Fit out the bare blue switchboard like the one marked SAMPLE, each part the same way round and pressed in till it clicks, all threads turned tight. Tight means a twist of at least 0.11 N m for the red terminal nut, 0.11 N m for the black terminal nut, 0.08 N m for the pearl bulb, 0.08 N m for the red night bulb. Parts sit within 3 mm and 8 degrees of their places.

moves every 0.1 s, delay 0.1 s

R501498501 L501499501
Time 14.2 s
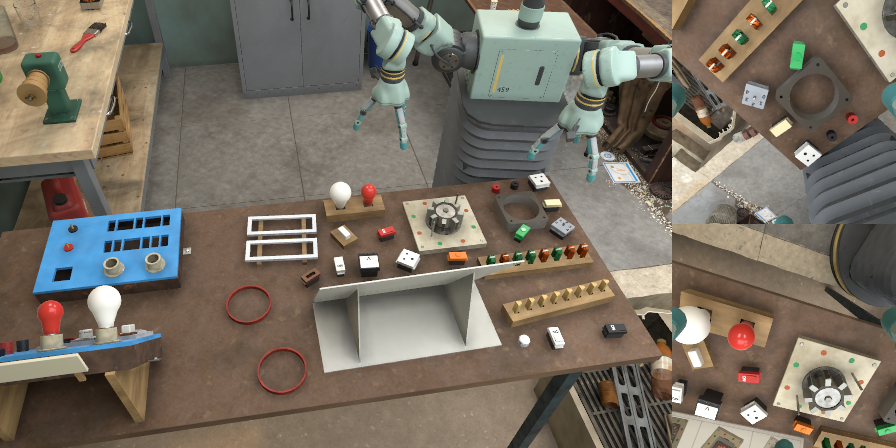C547 R536715539500600500600500493142t500418647i571541647m429541647e517642606 L640707500500600500400500507142t500582647i571459647m429459647e704660528

R501496501 L501496501
R501489501e501491497 L501489501e498491500
R501480501e501482497 L501480502e498482500
R501471501e501474497 L501472502e498475500
R501469502e501471497 L502469502e498472499
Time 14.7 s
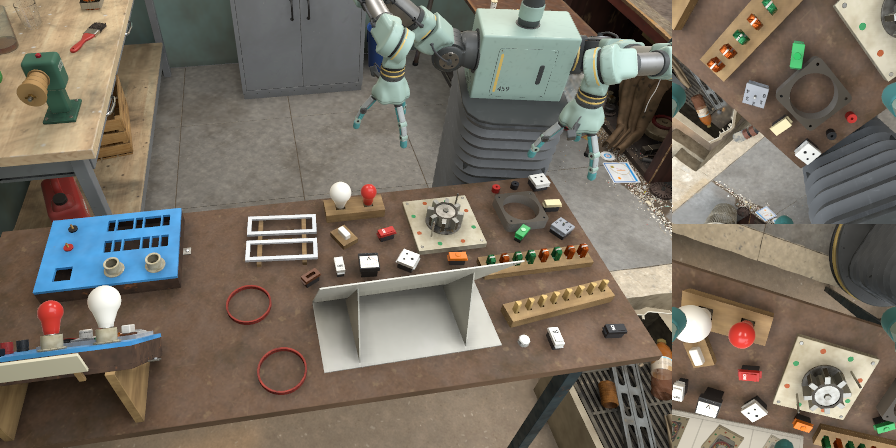C547 R536712539500600500600500493142t500418647i571541647m429541647e517638606 L640703500500600500400500507142t500582647i571459647m429459647e704655528

R502472502e499472496 L502472501e499474498
R501480501e499480496 L501481501e499481498
R501489501 L501490501e499490498
R501496501
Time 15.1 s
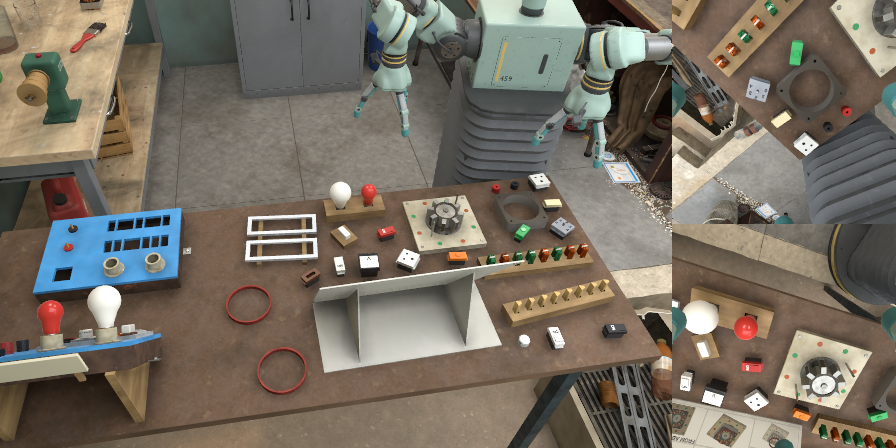C547 R536704539500600500600500493142t500418647i571541647m429541647e517631606 L640696500500600500400500507142t500582647i571459647m429459647e704648528

hold
hold
hold
L514504505500494500500t500494500i495503500m505503500
L528511510500487500500t500488500i489506500m511506500
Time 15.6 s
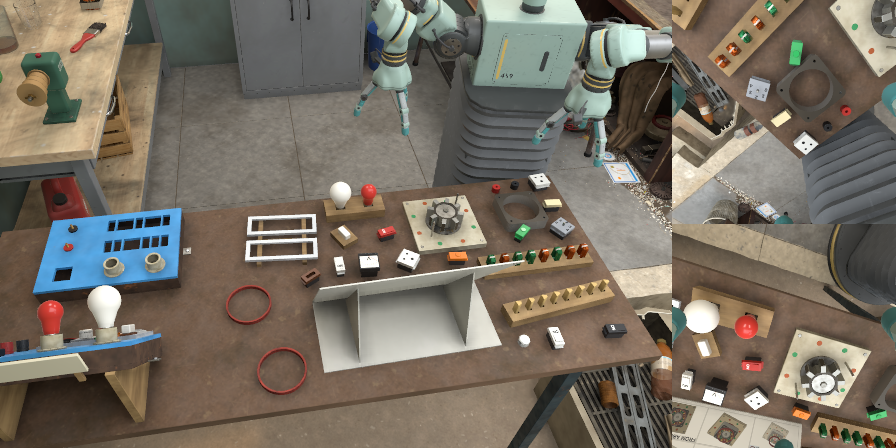C547 R536704539500600500600500493142t500418647i571541647m429541647e517630606 L640695500500600500400500507142t500582647i571459647m429459647e705648528

L545520515500479500500t500488500i490506500m510506500
L557525519500473501500t500491500i491505500m509505500
L565529521500470501500t500494500i490506500m509506500
L568530523500468500500t500495500i490506500m510506500
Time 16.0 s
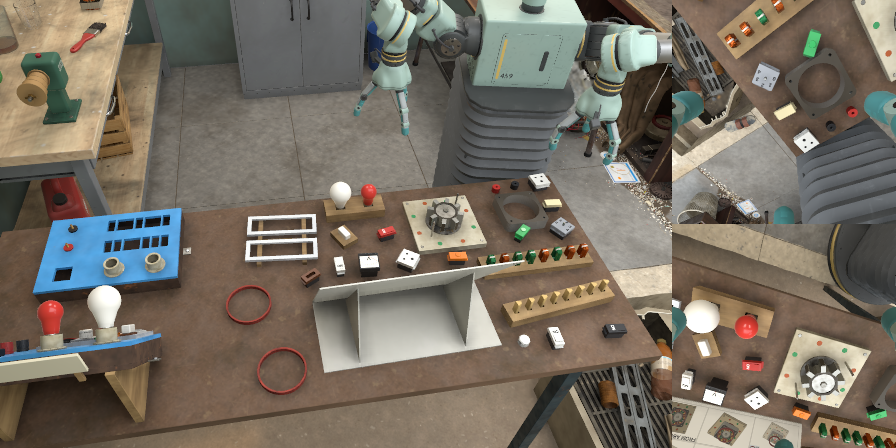C547 R536704539500600500600500493142t500418647i571541647m429541647e517630606 L653702504500600500401500485120t500568647i559466647m441466647e722654529

L568531523500467500500t500495500i491506500m510505500
L568531523500467500500t500493500i490506500m510505500
L568531523500467500500t500493500i490506500m510506500
L568531523500467500500t500492500i490505500m510506500
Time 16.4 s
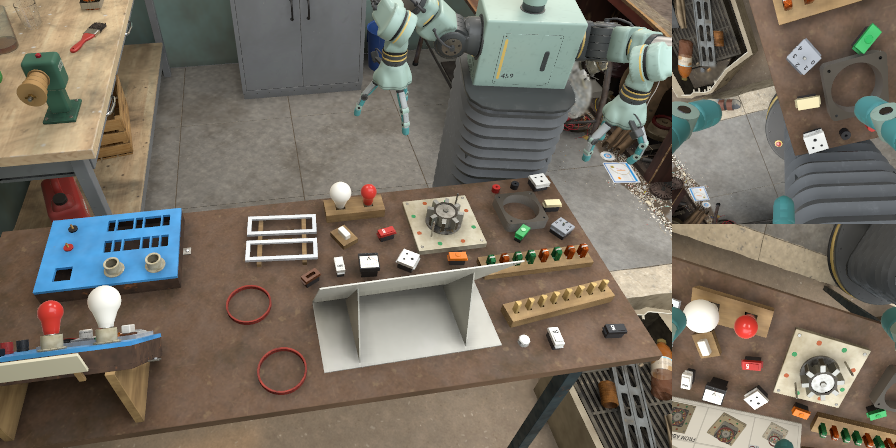C547 R536704539500600500600500493142t500418647i571541647m429541647e517630606 L674711510499600499412499452096t500561647i547473647m453473647e743663536

L568532523501467500500t500492500i490506500m510506500
L567531523501468500500t500491500i490506500m510506500
L561528521501471499500t500491500i489506500m511506500
L551523518500475499500t500490500i489506500m511506500
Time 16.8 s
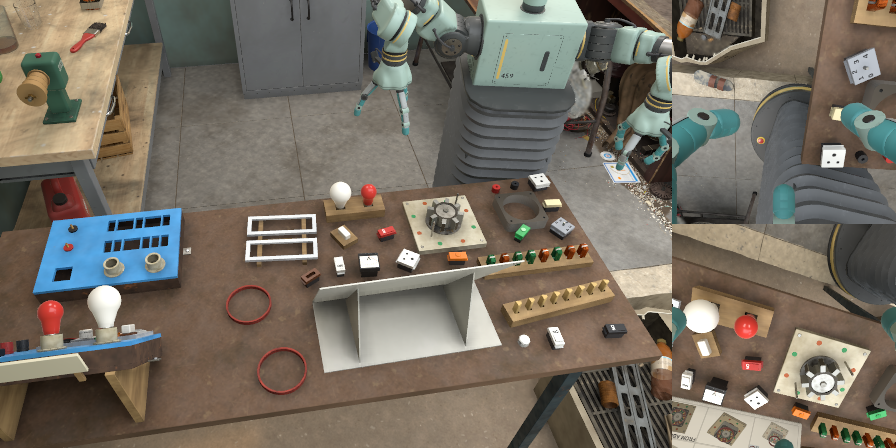C547 R536704539500600500600500493142t500418647i571541647m429541647e517630606 L695721516499600500434499425071t500550647i535480647m465480647e760672549

L534515513500483499500t500488500i495503500m505503500
Lt500488500i495503500m505503500
Lt500487500
Lt500495499i491505498m509505498
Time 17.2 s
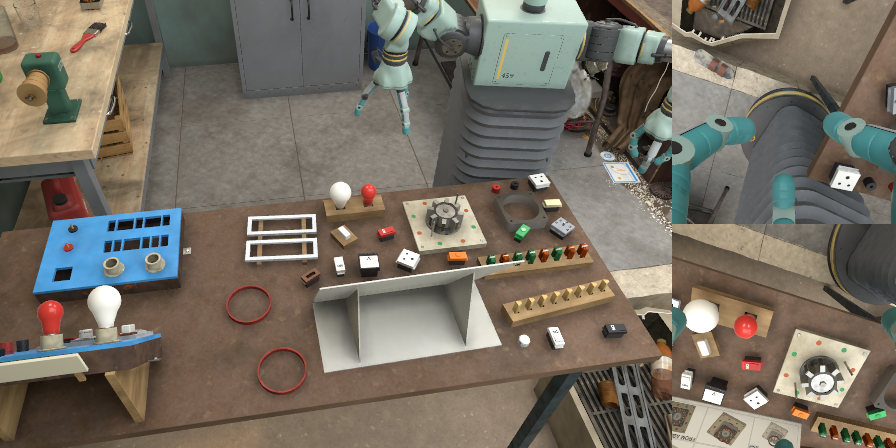C547 R536703539500600500600500493142t500418647i571541647m429541647e517630606 L706726520500600500449499414050t500536647i527485647m473484647e767675555

Lt500484494i477513489m523513489
Lt500497500i501500500m499500500
Li507496502
hold
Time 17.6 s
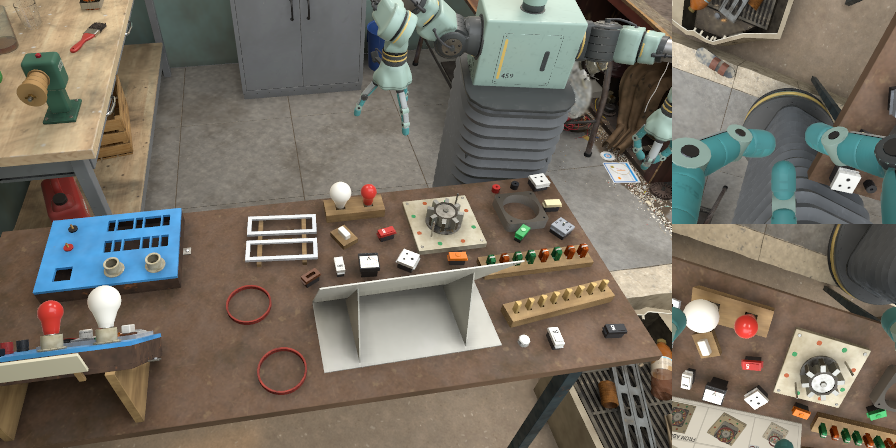C547 R536704539500600500600500493142t500418647i571541647m429541647e517630606 L706727520500600500449500414025t500526645i516491643m484491643e767675555

L500498501
L500497501
hold
hold
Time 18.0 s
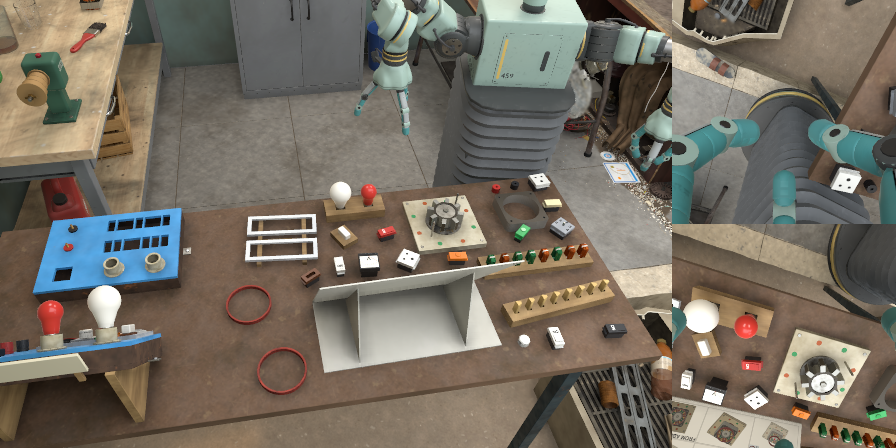C547 R536704539500600500600500493142t500418647i571541647m429541647e517630606 L706726520500600500449500414042t500529647i525486646m475486647e767675555

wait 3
R499498502
R497498503
R495498505499500499500
R492498508498499498500
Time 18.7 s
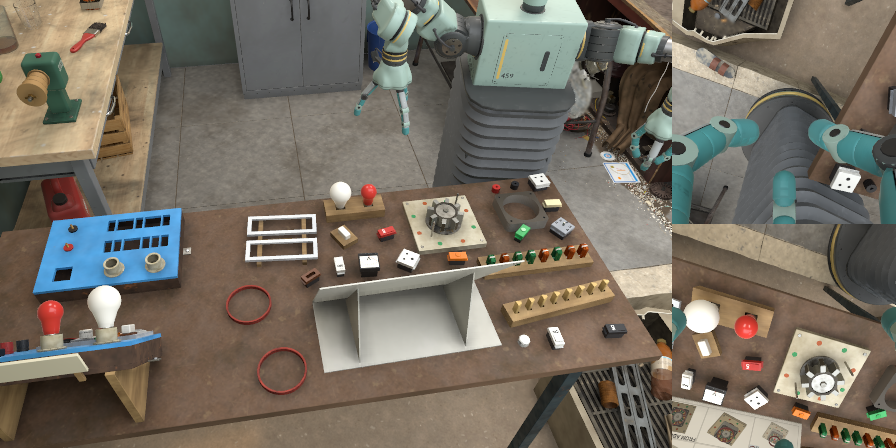C547 R536703539500600500600500493142t500418647i571541647m429541647e517631606 L706726520500600500449500414042t500529647i525486646m475486647e767675555

R490498510498499498500
R487498512498499497500 L500499502
R486498514498498497500
R485499516497498496500
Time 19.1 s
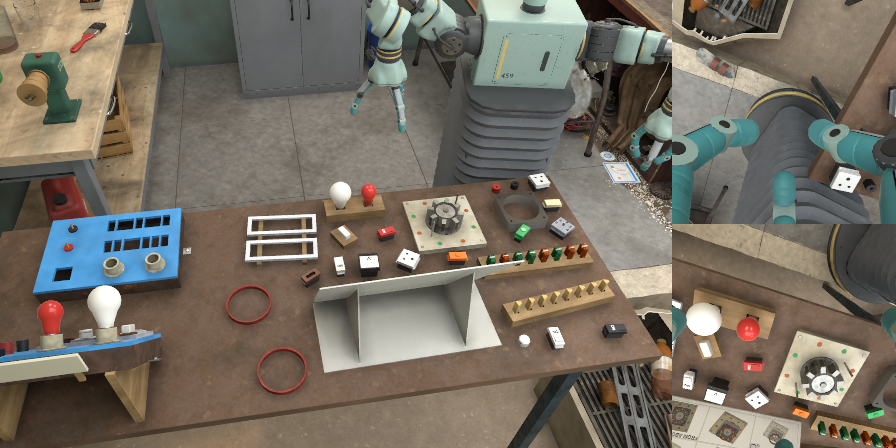C547 R533703542503600498600497494142t500418647i571541647m429541647e514634612 L706726520500600500449500414042t500529647i525486646m475486647e767675555

R484501517496497495500
R485503518496496494500
R485505518496495494500
R487507518496493493500
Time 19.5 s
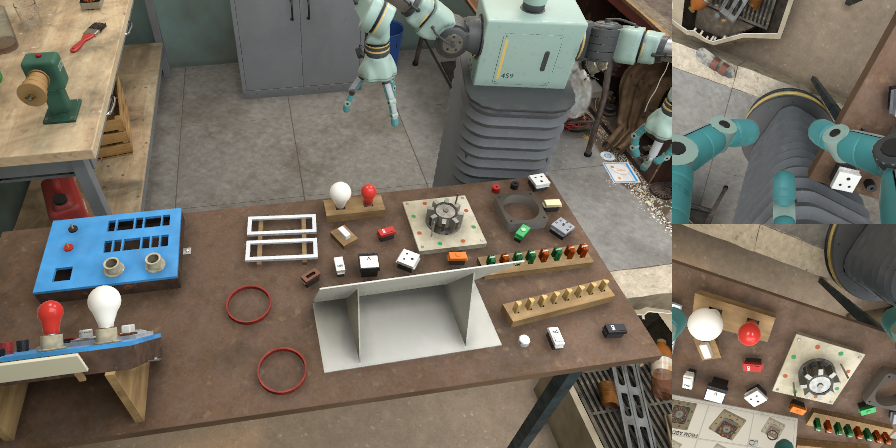C547 R528704547509599494600491498142t500418647i571541647m429541647e509640620 L706726520500600500449500414042t500529647i525486646m475486647e767675555

R489510517495492492500e482534523
R492512516495490491500e481539521
R496515514495489491500e481543518
R499517512494487491500e482545513
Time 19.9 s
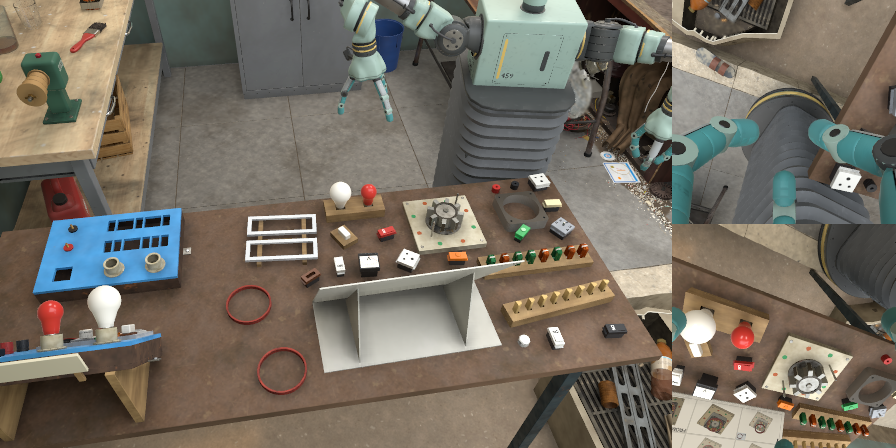C547 R525707552518598490598483507142t500418647i571541647m429541647e504651628 L706726520500600500449500414042t500529647i525486646m475486647e767675555

R504518509494485491500e483547509
R508519505493482491500e484548503
R513520501493480491500e485548497
R516520497492478492500e486549490
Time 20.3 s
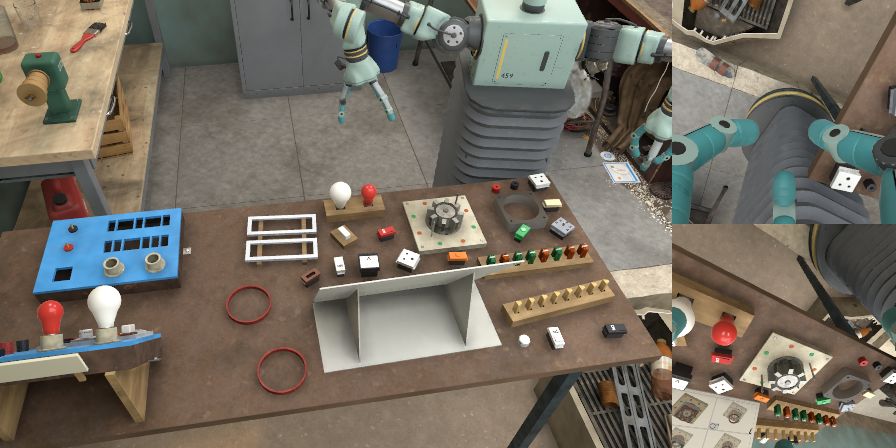C547 R526713554530595487593474524142t500418647i571541647m429541647e499666631 L706726520500600500449500414042t500529647i525486646m475486647e767675555

R520520493492477492500e487550484
R524519490492475493500e489547477
R527518487491473495500e491543470
R530515484491471496500e494537465
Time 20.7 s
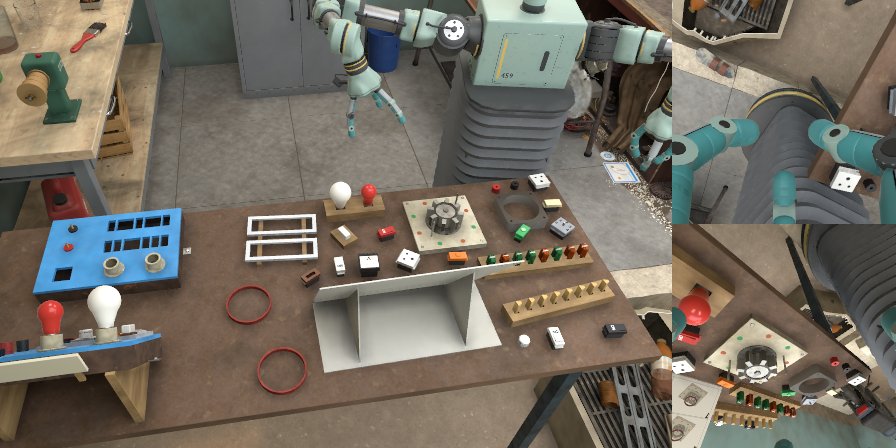C547 R532719552541590488582470549142t500418647i571541647m429541647e495680626 L706726520500600500449500414042t500529647i525486646m475486647e767675555

R531512482491470498500
R533509481491469499500e498528456
R533506481490469501500e501521454 Le500498500
R534503481490469503500e503513453 Le500504499
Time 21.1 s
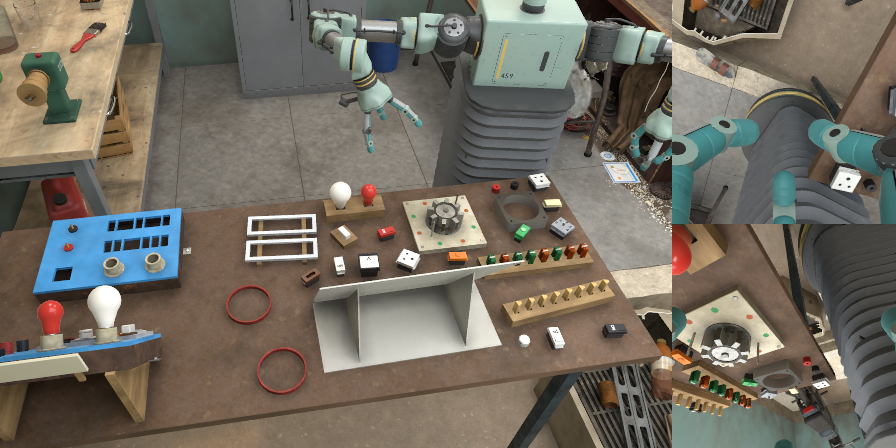C547 R541723546546588493561474575142t500418647i571541647m429541647e494689613 L706726520500600500449500414042t500529647i525486646m475486647e767675555

R533500482490469505500e505506451
R532497483491469506500e507498451 Le499505498
R530493483491469508500e509491451 Le498502498
R527492484491470509500e511485454
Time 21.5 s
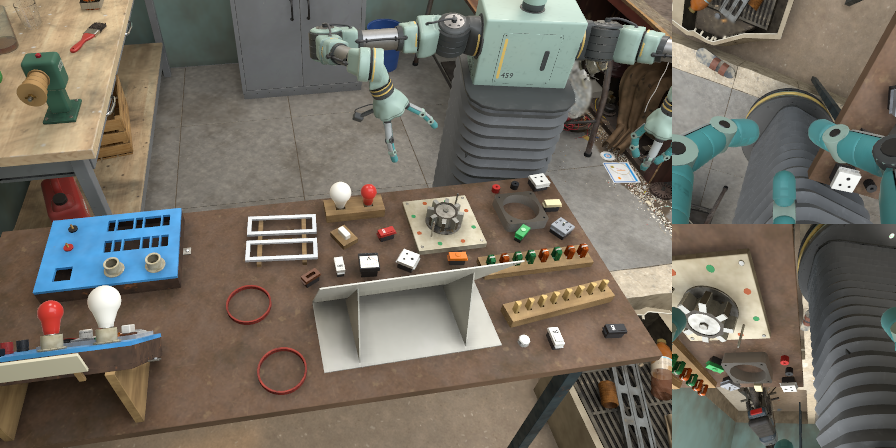C547 R551724540543590499534484593142t500418647i571541647m429541647e496690599 L706726520500600500449500414042t500529647i525486646m475486647e767676555

R524490486491472510500e512481458
R521488488492473511500e513477461
R517487489493475512500e514474464
R514486490494477513500e514472468
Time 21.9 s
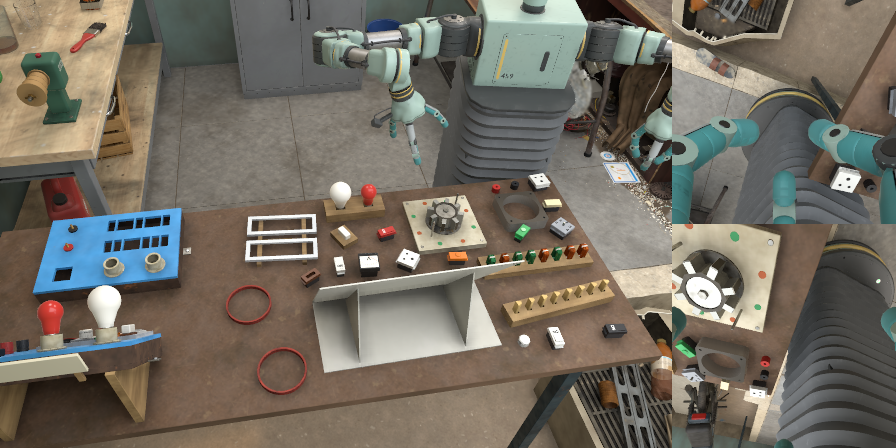C547 R558722535533594503505495600142t500418647i571541647m429541647e499683587 L706726520500600500449500414042t500529647i525486646m475486647e767676555

R511486491494479513500e515470472
R509486493495481512500e515470476
R506486494495483512500e514471481
R504486495496484512500e513472484
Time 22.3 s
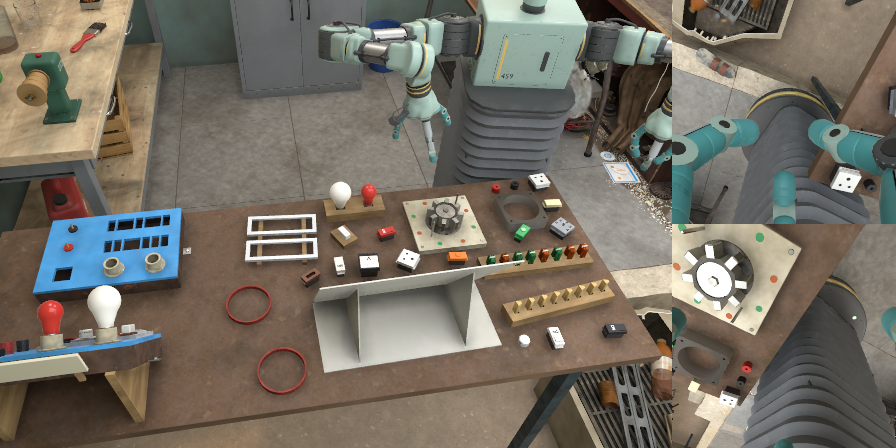C547 R561718532519598503483500598142t500418647i571541647m429541647e503674580 L706726520500600500449500414042t500529647i525486646m475486647e767676555

R503487496496486511500e513474486
R502488496497488510500e512476488
R501489497497490509500e510480491
R500490498498492507500e509481494
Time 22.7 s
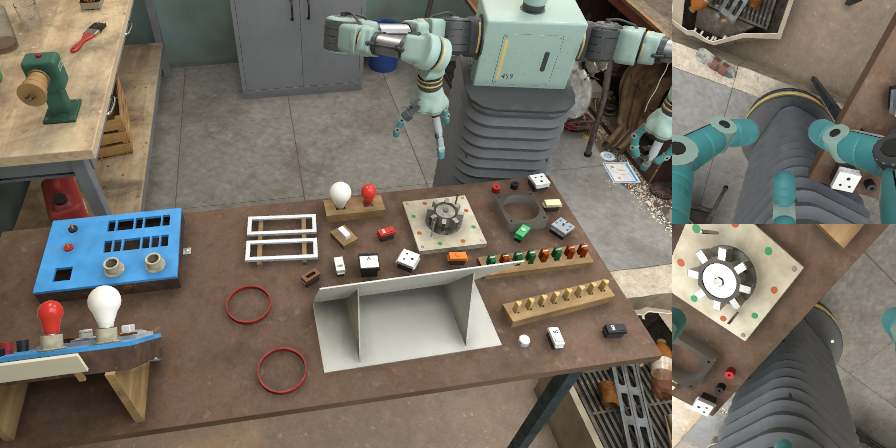C547 R562714530507600502468501595142t500418647i571541647m429541647e507667576 L706726520500600500449500414042t500529647i525486646m475486647e767676555

R499491499498494506500
R499493500499496504500
R499495500499498503500
hold
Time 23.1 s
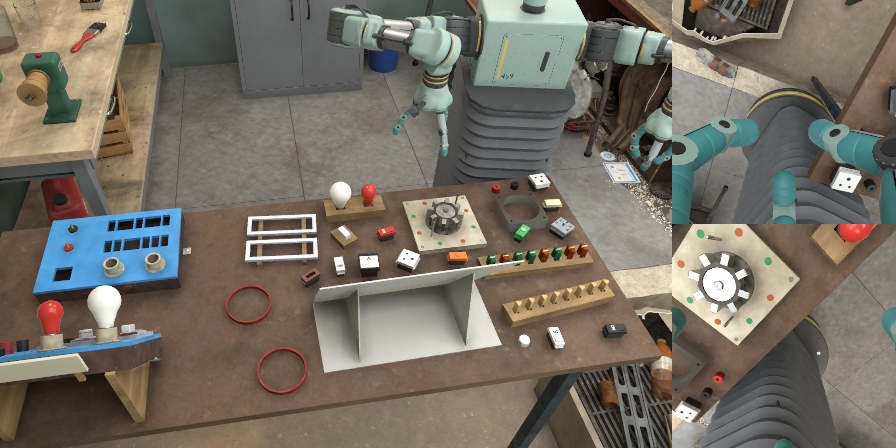C547 R561712530501600500462500593142t500418647i571541647m429541647e508663576 L706726520500600500449500414042t500529647i525486646m475486647e767676555

hold
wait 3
R501498502
R501498503
hold
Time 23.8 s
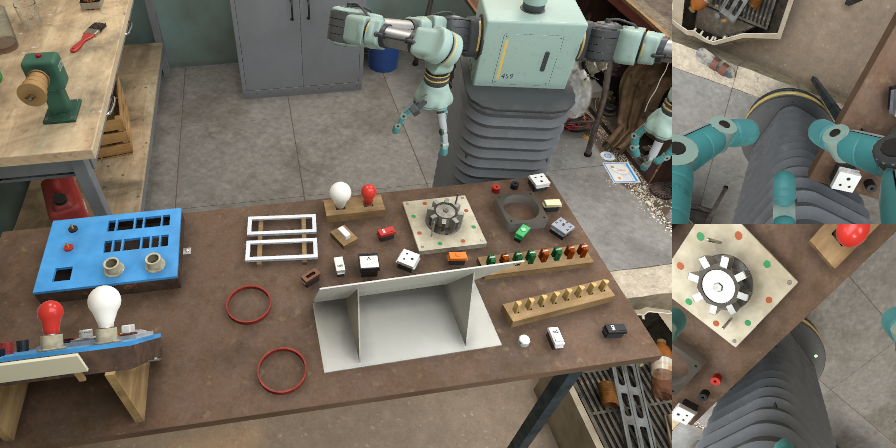C547 R561712530500600500462500592142t500418647i571541647m429541647e508662575 L706726520500600500449500414042t500529647i525486646m475486647e767676555

hold
hold
R500499501500502500500
R500502501500511500500
R500505501500523500500
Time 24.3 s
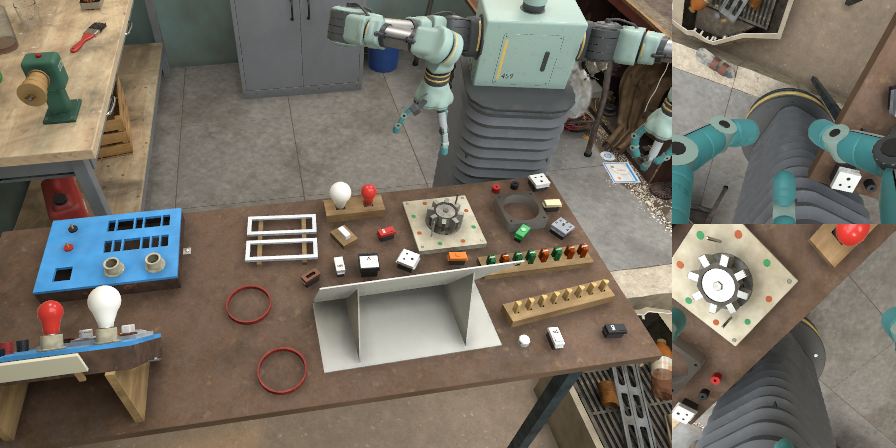C547 R561712530500600500463500593142t500418647i571541647m429541647e508663575 L706726520500600500449500414042t500529647i525486646m475486647e767676555

R500509501500537500500
R500511501500548500500
R500513501500555500500
R500514501500558500500
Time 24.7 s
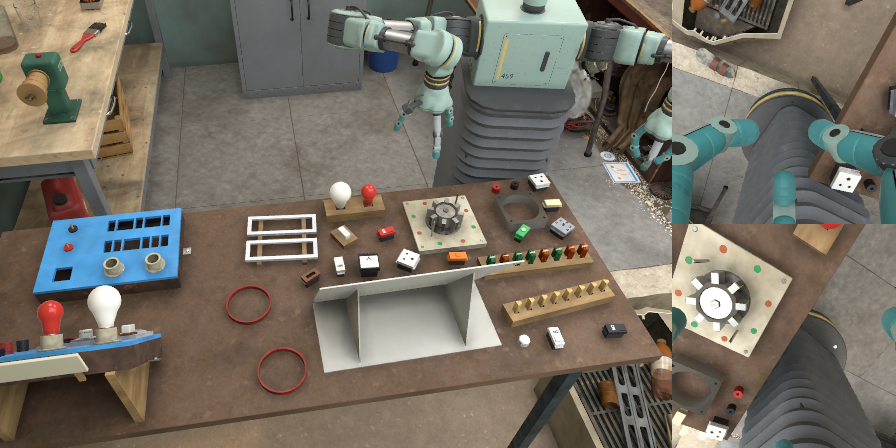C547 R561715530500600500500500600142t500418647i571541647m429541647e508666575 L706726520500600500449500414042t500529647i525486646m475486647e767676555

R500515502500559500500
R500514502500559500500
R500514502500560500500e498513497
R500514501500560500500e498513497
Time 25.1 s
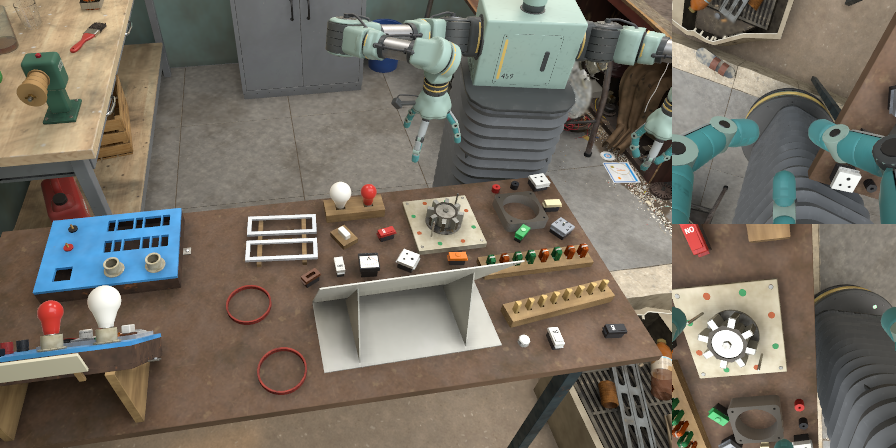C547 R561719530500600500559500581142t500418647i571541647m429541647e507670574 L706726520500600500449500414042t500529647i525486646m475486647e767676555

R499515501500560500500e499512497
R500514501500559500500
R500513501500553500500
R500510501500545500500
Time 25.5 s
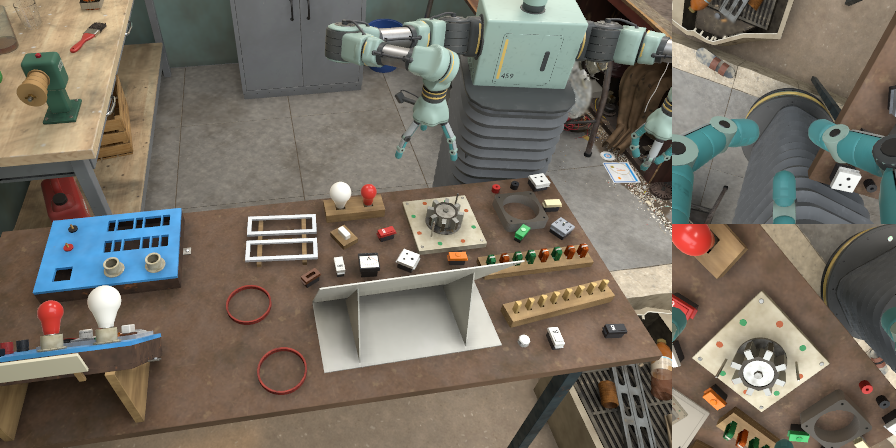C547 R561724530500600500595500530142t500418647i571541647m429541647e506674573 L706726520500600500449500414042t500529647i525486646m475486647e767676555

R500506501500530500500
R500503501500517500500
hold
hold
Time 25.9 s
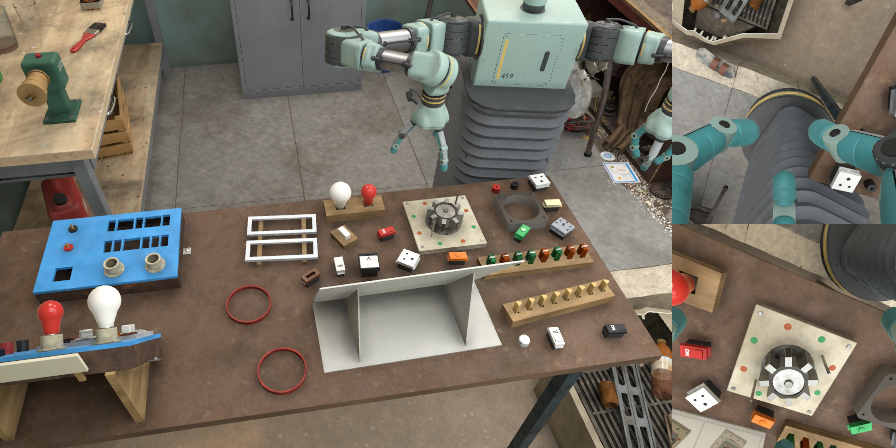C547 R561727530500600500600500498142t500418647i571541647m429541647e506676573 L706726520500600500449500414042t500529647i525486646m475486647e767676555

hold
hold
hold
B499495500
B499487500
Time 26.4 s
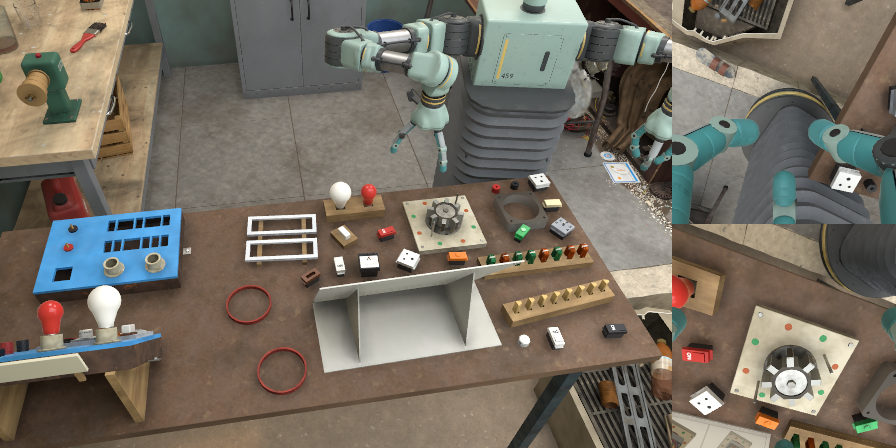C547 R561727530500600500600500497142t500418647i571541647m429541647e505676573 L706726520500600500449500414042t500529647i525486646m475486647e766676555

B498478499
B496469499
B495460499
B495453499
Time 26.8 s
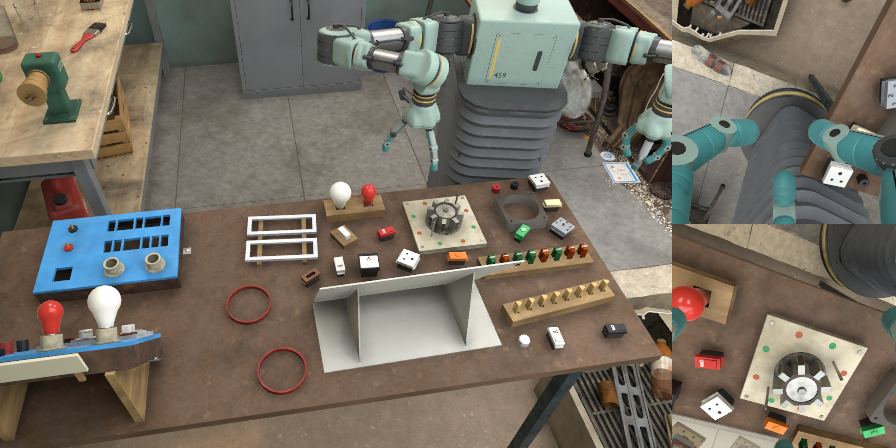C547 R551727532500600501600500497142t500418647i571541647m429541647e493676576 L696726522500600500449500414042t500529647i525486646m475486647e754676557

B494447498
B493441498
B493436498
B492433498
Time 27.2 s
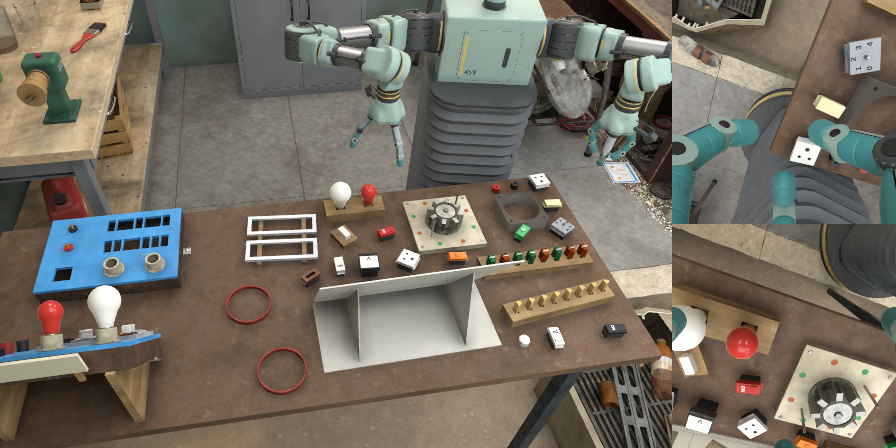C547 R527727537500600501600500496142t500418647i571541647m429541647e469676581 L672726526500600500449500414042t500529647i525486646m475486647e729676561

B492431498
B492430498
B492430497
B493434498
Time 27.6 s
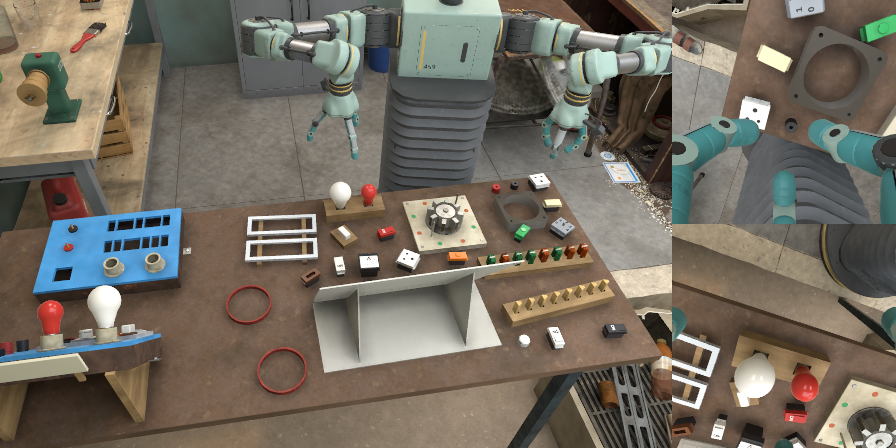C547 R497727544500600500600500496142t500418647i571541647m429541647e440676587 L642726532500600499448500415042t500529647i525486646m475486647e700676566

B494437499
B493441498
B493447498
B494453498
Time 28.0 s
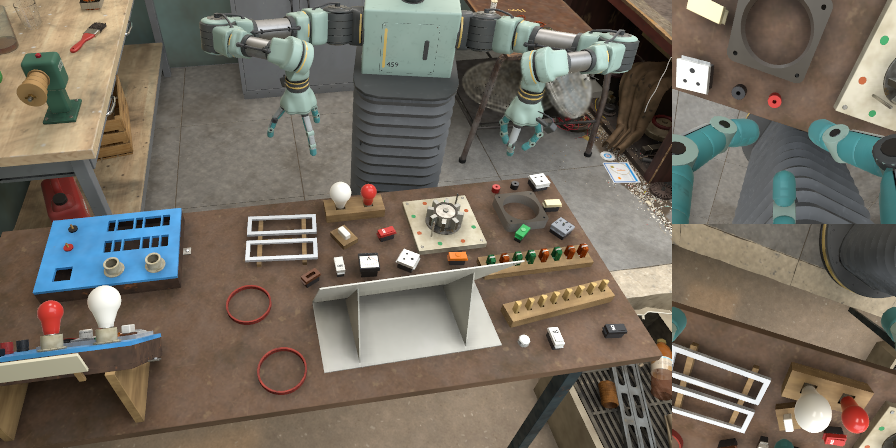C547 R471727549500600500600500495142t500418647i571541647m429541647e414676593 L616726536500600500448500415042t500529647i525486646m475486647e675676571

B496461499
B497469499
B498478499
B498487500
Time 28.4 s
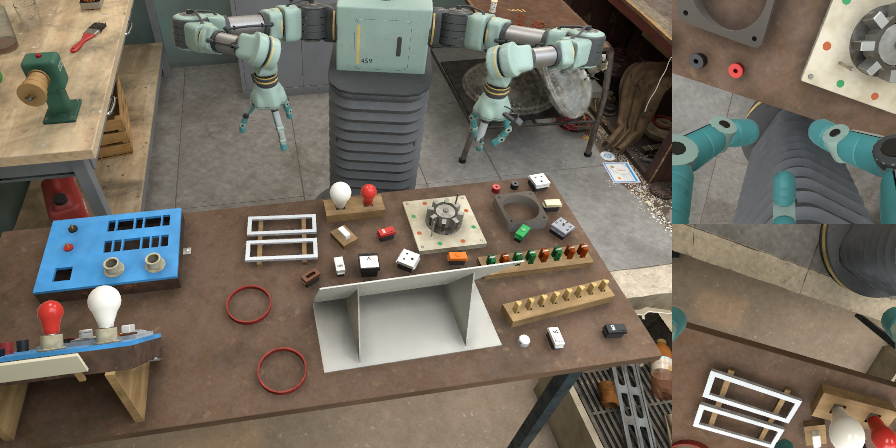C547 R455727552501600501600499495142t500418647i571541647m429541647e401676596 L600726539500600500447500415042t500529647i525486646m475486647e661676573

L503499502 B500495500
B503494500
B509487499
B515478499
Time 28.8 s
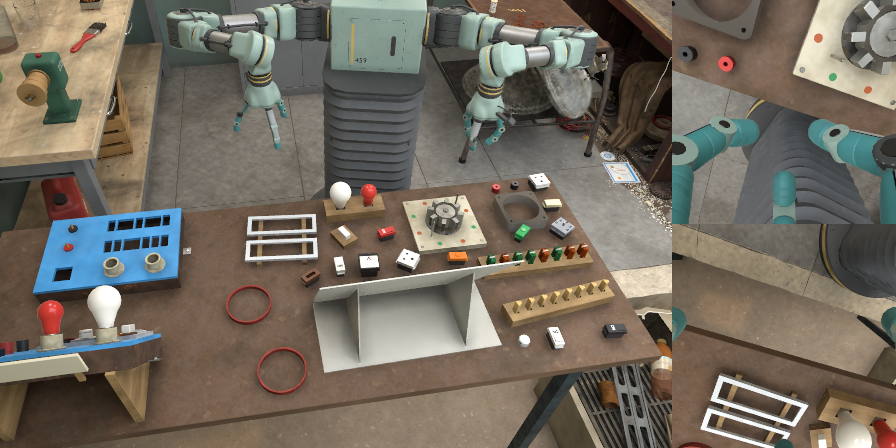C547 R453726552500600500600500495142t500418647i571541647m429541647e397676595 L598726539500600499447499415042t500529647i525486646m475486647e657676572

B520471499
B524463499
B529457498
B532451498
